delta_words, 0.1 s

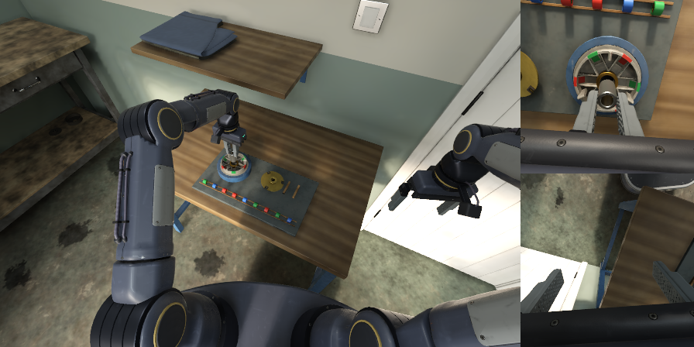R 392 523 284, 0 100 0, -100 0 10, 110. L -107 668 602, 0 100 0, -89 0 46, 22. Base. Camera 784, 0 80 60, 100 0 0

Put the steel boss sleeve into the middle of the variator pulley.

R right 0 tipaway 0 L right 0 tipaway 0 close 9
